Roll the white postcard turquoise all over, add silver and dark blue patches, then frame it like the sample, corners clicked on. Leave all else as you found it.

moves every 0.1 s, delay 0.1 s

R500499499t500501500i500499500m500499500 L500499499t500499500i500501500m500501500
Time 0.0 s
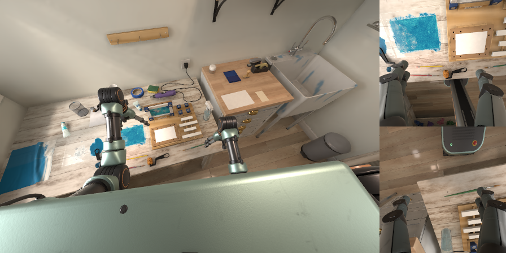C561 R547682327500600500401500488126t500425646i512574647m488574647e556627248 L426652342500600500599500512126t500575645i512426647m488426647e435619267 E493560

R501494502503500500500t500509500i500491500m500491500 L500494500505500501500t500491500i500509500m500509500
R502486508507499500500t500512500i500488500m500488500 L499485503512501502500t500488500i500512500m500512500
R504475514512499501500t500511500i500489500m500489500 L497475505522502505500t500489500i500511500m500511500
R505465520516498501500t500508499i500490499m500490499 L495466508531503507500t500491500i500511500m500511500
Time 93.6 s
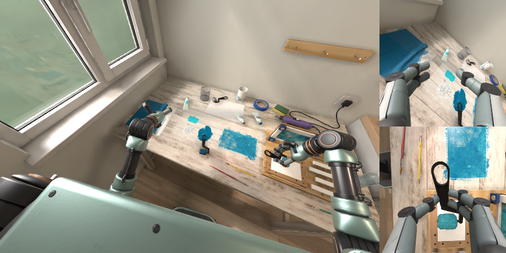C552 R613646319472594518538494592013t500486645i512517645m488516646e612611233 L469621374516549586589455509050t500534645i512467646m488467647e436628256 E514552

hold
hold
hold
R499507498
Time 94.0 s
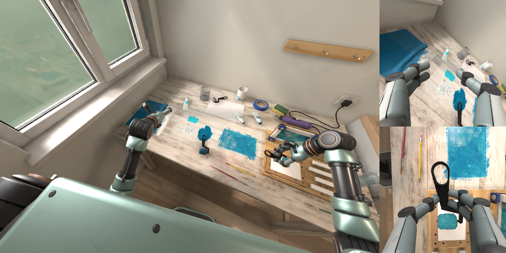C552 R613646319472594518538494592013t500486645i512517645m488516646e612611234 L469620374516549586589455509050t500534645i512467646m488467647e436628257 E514552

R498515497
R498516497500501500500
R499512498
R499507498
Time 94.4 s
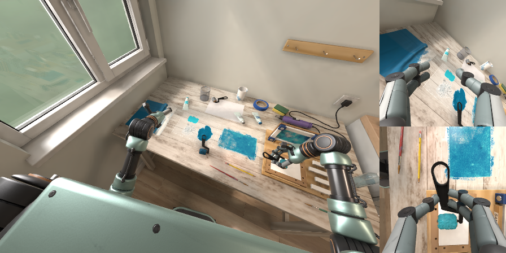C552 R612652319472594518539494592013t500486645i512517645m488516646e609613232 L469620374516549586589455509050t500534645i512467646m488467647e436628257 E514552

hold
hold
hold
R491505503501500499500
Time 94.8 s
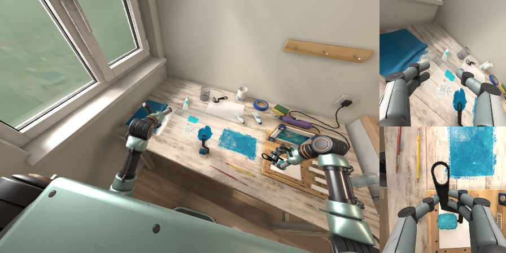C552 R612653318472594518539494592013t500486645i512517645m488516646e609613232 L469620374516549586589455509050t500534645i512467646m488467647e436628257 E514552

R482510507502500498500
R479513508502499498500
R481513507502499498500
R487513503
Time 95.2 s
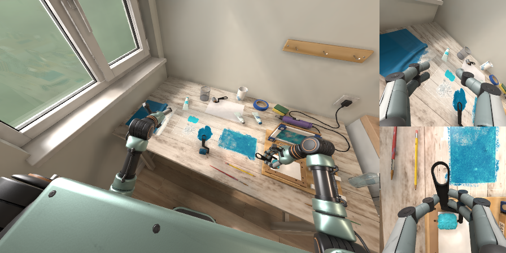C552 R606658321474595520538491592013t500486645i512517645m488516646e603617234 L469620374516549586589455509050t500534645i512467646m488467647e436628257 E514552

R495512500
R504509496
R511505491
R515502488
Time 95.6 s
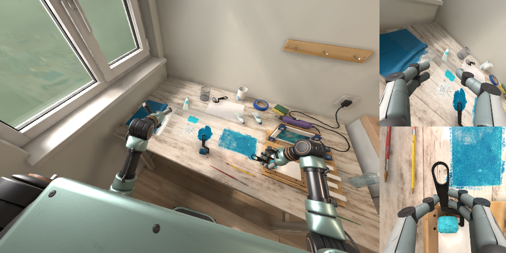C552 R606663321475595520537490592013t500486645i512517645m488516646e601619232 L469620374516549586589455509050t500534645i512467646m488467647e436628257 E514552

R519500487
R521500488
R522500488
R522500488
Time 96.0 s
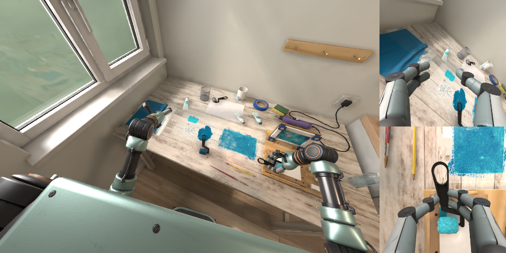C552 R613663317475595520537490592013t500486645i512517645m488516646e606616229 L469620374516549586589455509050t500534645i512467646m488467647e436628257 E514552

R523500488t500529484i500476488m500477490
R523500488
R522500488
R522500488
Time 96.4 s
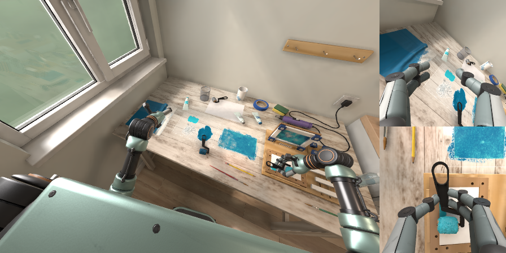C552 R623663312475595520537490592013t500486645i512517645m488516646e614610224 L469620374516549586589455509050t500534645i512467646m488467647e436628257 E514552

R523500488
R522499488
R521499489
R517497492
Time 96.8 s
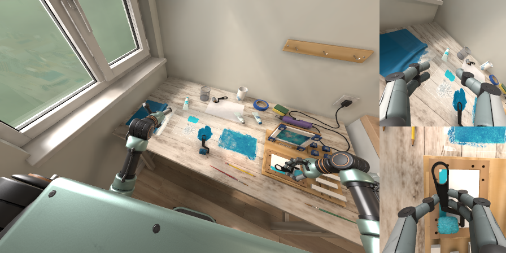C552 R634663307475595520537490592013t500486645i512517645m488516646e620604221 L469620374516549586589455509050t500534645i512467646m488467647e436628257 E514552

R510494497
R504498500
R498503502
R489503503
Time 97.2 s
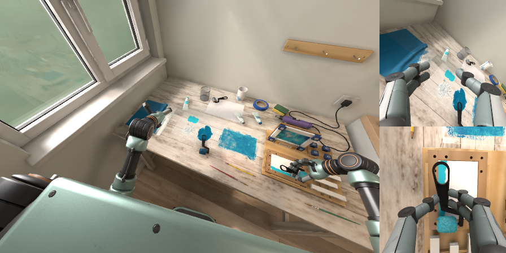C552 R637662306475595520538490592013t500486645i512517645m488516646e622603221 L469620374516549586589455509050t500534645i512467646m488467647e436628257 E514552

R482501504
R478500506
R476500508
R476500509
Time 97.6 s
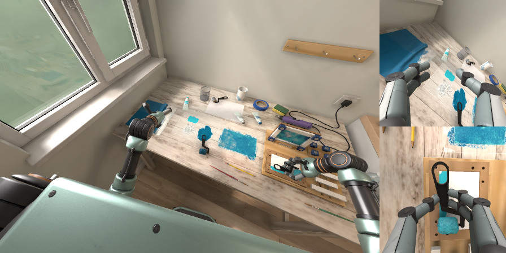C552 R628663310475595520537490592013t500486645i512517645m488516646e617607222 L469620374516549586589455509050t500534645i512467646m488467647e436628257 E514552

R476499509
R475499510
R476500509
R476500509
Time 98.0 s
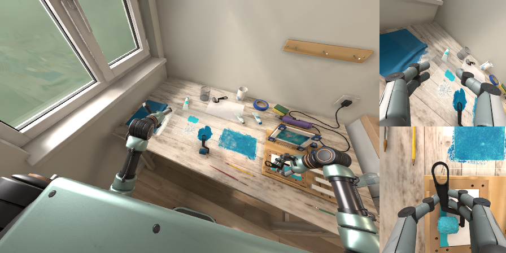C552 R620663314475595520537490592013t500486645i512517645m488516646e613611225 L469620374516549586589455509050t500534645i512467646m488467647e436628257 E514552

R476500510
R477500510
R477499509
R478499509
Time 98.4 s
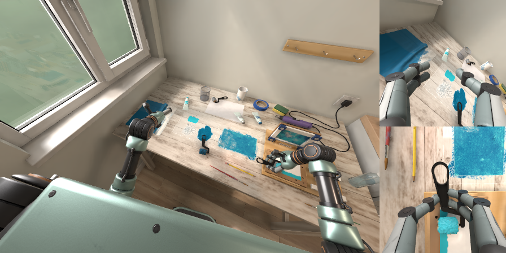C552 R610663318475595520537490592013t500486645i512517645m488516646e605616229 L469620374516549586589455509050t500534645i512467646m488467647e436628257 E514552

R482499508
R491496508498500501500
R500494508496500502500
R504499507495501503500
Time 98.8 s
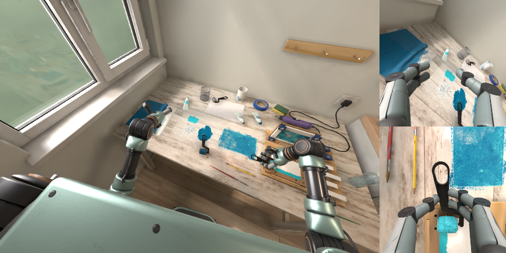C552 R604662322475595518537492592013t500486645i512517645m488516646e599619234 L469620374516549586589455509050t500534645i512467646m488467647e436628257 E514552

R505505504495500503500
R511504497
R519501491
R525500487
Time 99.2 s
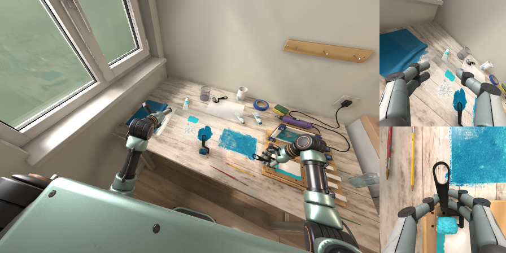C552 R609663322472595513537499593013t500486645i512517645m488516645e602617239 L469621374516549586589455509050t500534645i512467646m488467647e436628256 E514552

R527500486
R527500487
R526499488m500478491
R526499487
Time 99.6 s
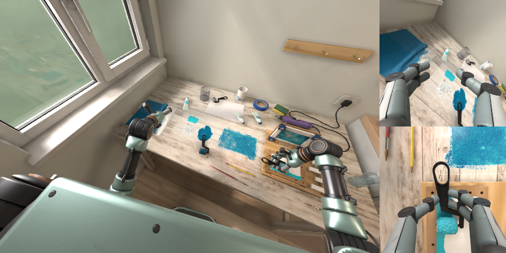C552 R621663316472595513537499593013t500486645i512517645m488516645e610612234 L469620374516549586589455509050t500534645i512467646m488467647e436628257 E514552

R526500487
R526500487
R525499488
R515499492
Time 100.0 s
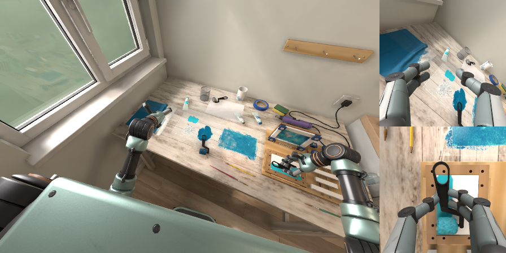C552 R631663312472595513537499593013t500486645i512517645m488516645e615609231 L469620374516549586589455509050t500534645i512467646m488467647e436628257 E514552

hold
hold
hold
R507499496
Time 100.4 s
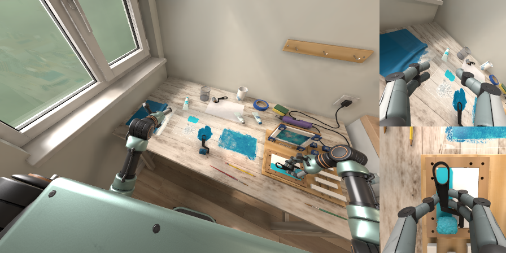C552 R634663310472595513537499593013t500486645i512517645m488516645e617607230 L469620374516549586589455509050t500534645i512467646m488467647e436628257 E514552

R515499493
R514496497
R507495504
R500499507
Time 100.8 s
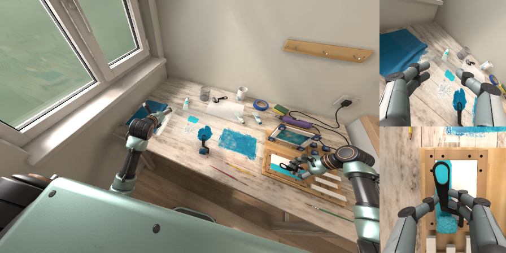C552 R639662310472595513537499593013t500486645i512517645m488516646e619605231 L469620374516548586589455509050t500534645i512467646m488467647e436628257 E514552

R493503508
R484503509
R478501510
R474500511
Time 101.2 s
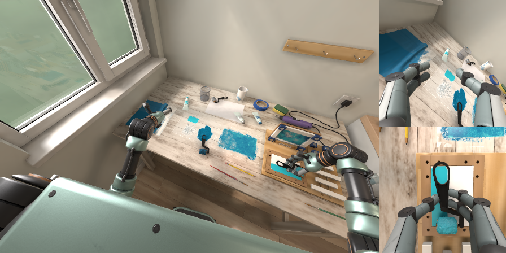C552 R635663313472595513538499593013t500486645i512517645m488516645e617607234 L469620374516549586589455509050t500534645i512467646m488467647e436628257 E514552

R472500511
R471500512
R472499512
R473499512
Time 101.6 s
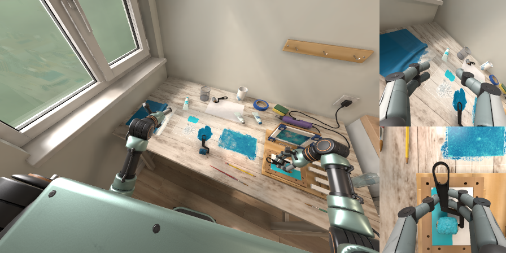C552 R623663319472595513537499593013t500486645i512517645m488516646e611611237 L469620374516549586589455509050t500534645i512467646m488467647e436628257 E514552

R472499512
R472500511
R474500511
R478499510
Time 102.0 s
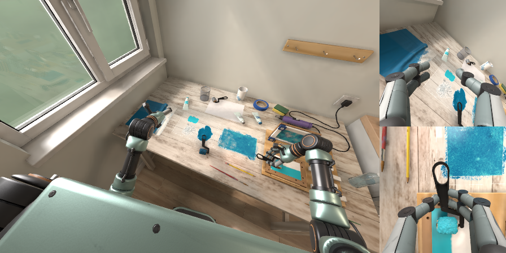C552 R611663324472595513537498593013t500486645i512517645m488516646e603616241 L469620374516549586589455509050t500534645i512467646m488467647e436628257 E514552

R484497508
R493496507
R501497506
R506500504
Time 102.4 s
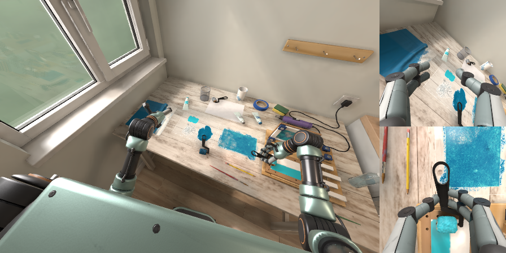C552 R606662328472595513538499593013t500486645i512517645m488516646e598617245 L469620374516549586589455509050t500534645i512467646m488467647e436628257 E514552

R510503500
R517503494t500529483m500479492
R523501489
R526500487
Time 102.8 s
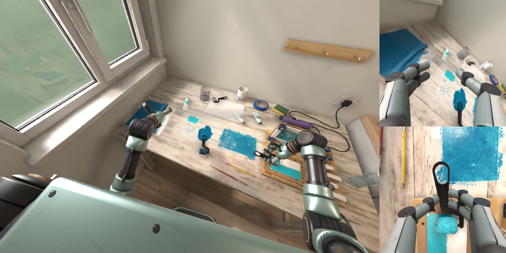C552 R612663327472595513538499593013t500486645i512517645m488516646e601616245 L469620374516549586589455509050t500534645i512467646m488467647e436628256 E514552

R526500487
R527500487
R527499487
R526499487
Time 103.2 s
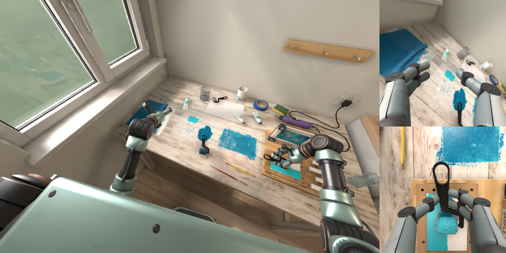C552 R624663322472595513538499593013t500486645i512517645m488516646e608612241 L469620374516549586589455509050t500534645i512467646m488467647e436628257 E514552

R526500486
R526500487
R525499488
R521497491
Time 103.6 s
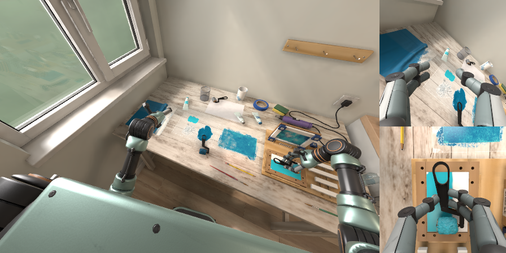C552 R636663316472595513537499593013t500486645i512517645m488516646e615608238 L469620374516549586589455509050t500534645i512467646m488467647e436628257 E514552

R516496495
R508498501
R503499505
R495501508
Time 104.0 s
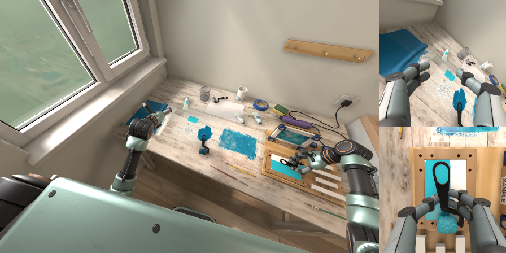C552 R642662315472595513538499593013t500486645i512517645m488516646e618605239 L469620374516549586589455509050t500534645i512467646m488467647e436628257 E514552

R488502509
R481502510
R475500511
R472499511
